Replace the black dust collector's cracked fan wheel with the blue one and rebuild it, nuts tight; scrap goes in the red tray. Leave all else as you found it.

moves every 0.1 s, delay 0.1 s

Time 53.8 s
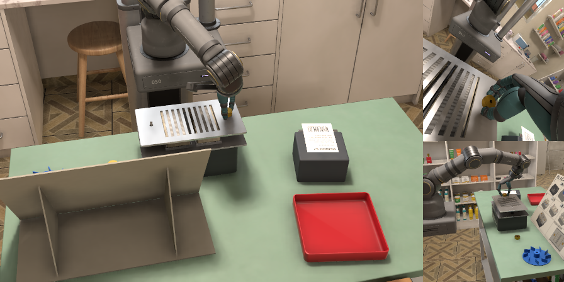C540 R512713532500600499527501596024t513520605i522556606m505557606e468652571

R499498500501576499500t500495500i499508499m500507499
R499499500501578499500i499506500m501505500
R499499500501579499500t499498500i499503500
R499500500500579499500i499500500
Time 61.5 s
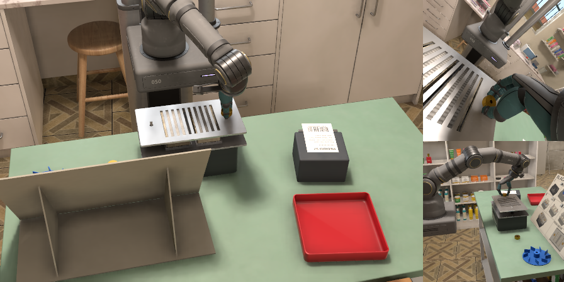C540 R512713532500600500505500600021t513522604i520555605m504556605e474653571

R499499500500545499500t500499500i500502500m499501500
R499499500500560499500t500499500i500502500m500502500
R499499500501570499500t500497500i500504500m500504500
R499499500501576499500t500494500i500506500m500505500
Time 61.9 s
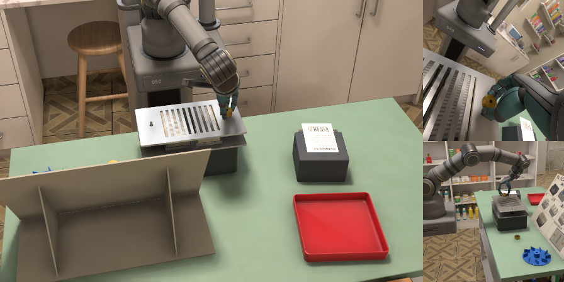C540 R512713532500600499543501590025t512520604i520558605m504558605e468648574

R499499500501578499500i500504500m501504500
R498499499501579499500t500497500
R498499499501579499500
R498499499500579499500t500501500
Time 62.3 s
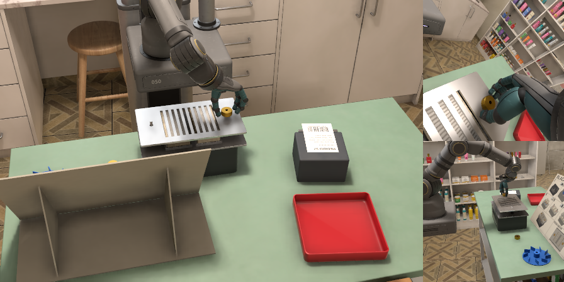C540 R513713532499600499592501540035t512515604i520563605m505562605e460634587

R497500499500579499500
R497500500500576500500
R497500500500564499500
R499498499499550499500
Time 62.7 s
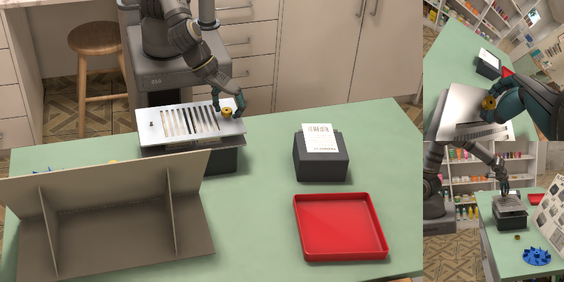C540 R512713532499600501585502447035t512516604i520563605m505563605e465624604

R500498499499540499500
R501498499499534499500
R501498499499533499500
R501498499499533499500e520499512
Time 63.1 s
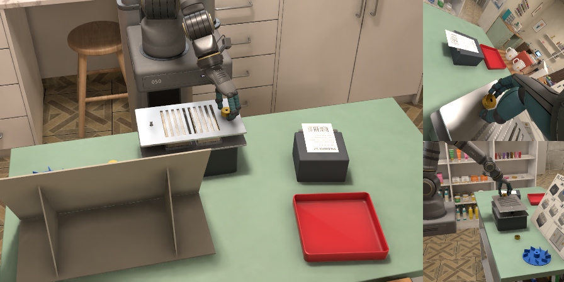C540 R512713532499600501549502413035t512516604i520563605m505563605e472621612

R500498499499534500500
R500498498499535500500
R500497497498536500500
R499498497498544500500e525505501
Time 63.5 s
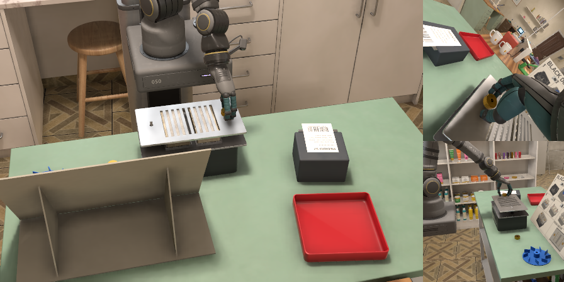C540 R512713532500600502515502401035t512516604i520563605m505563605e477621615

R499498498499556501500
R500498498499567501500
R500499499499574501500
R500500500499577501500
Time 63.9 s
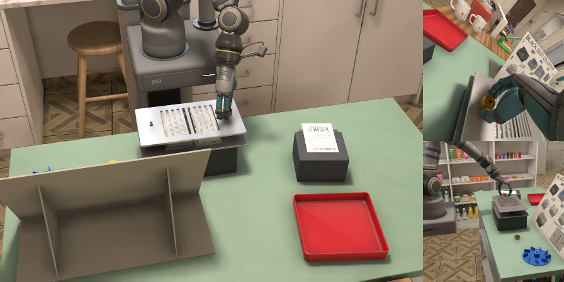C540 R512713531500600501461501408035t512516604i520563605m505563605e486623614

R501501502500578500500
R501501502500578500500
R501502502501577500500
R501502502501577499500
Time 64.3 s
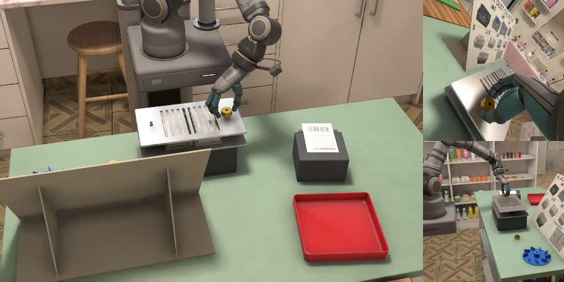C540 R512712531500600499405500468035t512516604i520563605m505563605e502633605

R501502501501577499500
R501502501502563499500
R500501501502540499500
hold
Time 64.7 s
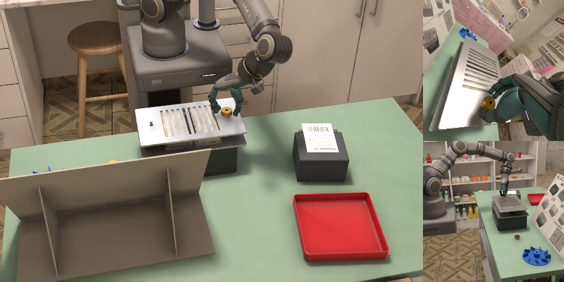C540 R512713531499600498412500548035t512516604i520563605m505563605e507647592

hold
hold
hold
R500500499500499500500t500503500i500498500m500496500
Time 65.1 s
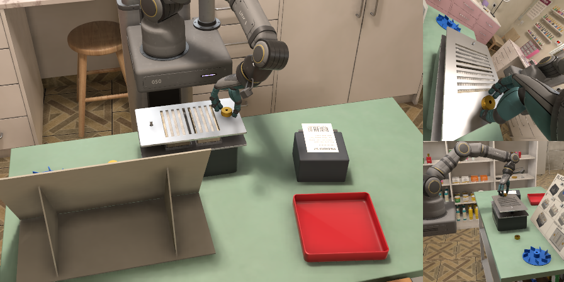C540 R512713532500600500421500562035t512516604i520563605m505563605e507649589

R500500499500498500500t500509500i500492500m500495500
R499500499500497500500t500510500i500490500m500495500
R499500500500495500500t500504500i500496500m500495500
R499500500500489500500t500498500i500501500m500495500
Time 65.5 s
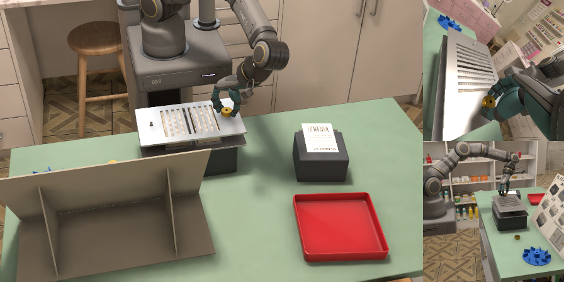C540 R512713531500600500420500560024t512521605i520557605m505559605e507649589

R499500500500478500500t501504499i499498500m500498499
R499500500500460500500t501515496i499493498m500495497
R499499500500443500500t501520494i499491498m500493497
R499499500500431500500
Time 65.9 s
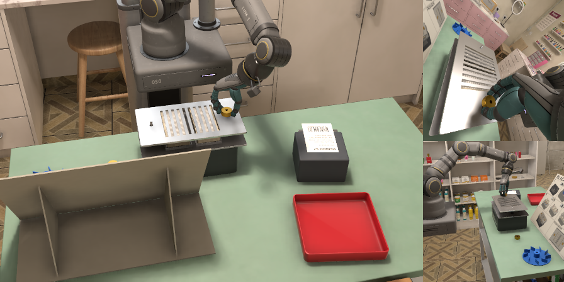C540 R512713531500600500410500543023t513521604i520556605m505557605e507646593

R499498500501425500500t501519494i499492498
R499499500500423501500t502521494i498491498m500491497
R499499500500422501500t502523492i498490497m500490496
R499499500500422500500t502525491
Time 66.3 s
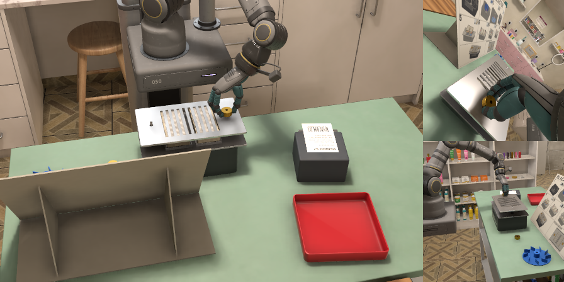C540 R512713531500600500406500467021t513522604i520555605m505556605e502633606

R499499500500422500500
R499499500500427500500
R499499501500431500500
R499500501500440500500
